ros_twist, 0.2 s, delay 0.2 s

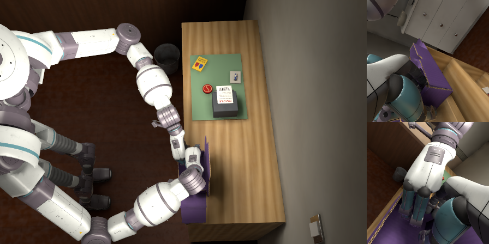R 709 -99 868, 18 14 -97, 1 99 15, 40, tips 21 28 153, 30 88 155, 6 88 155. L 679 -61 835, 47 1 -88, 1 100 2, 29, tips 21 -33 153, 30 -83 155, 6 -83 155. Base. Camera 687 -597 2393, -2 42 -91, 100 -2 -3

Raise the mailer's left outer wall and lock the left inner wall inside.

right_twist: {linear: {x: 0.001, y: 0.013, z: 0.005}, angular: {x: -0.06, y: 0.00, z: 0.01}}
right_gripper: {position: 0.040}
right_thumb: {thumb_x: 0.000, thumb_y: 0.000, thumb_z: 0.000}
right_index: {index_x: 0.000, index_y: 0.000, index_z: 0.000}
right_middle: {middle_x: 0.000, middle_y: 0.000, middle_z: 0.000}
left_twist: {linear: {x: -0.097, y: 0.037, z: 0.164}, angular: {x: -0.03, y: 0.05, z: 0.04}}
left_gripper: {position: 0.036}
left_thumb: {thumb_x: -0.001, thumb_y: 0.027, thumb_z: 0.000}
left_index: {index_x: 0.000, index_y: -0.020, index_z: 0.000}
left_middle: {middle_x: 0.000, middle_y: -0.020, middle_z: 0.000}
cmd_vel: {linear: {x: 0.000, y: 0.000}, angular: {z: 0.00}}
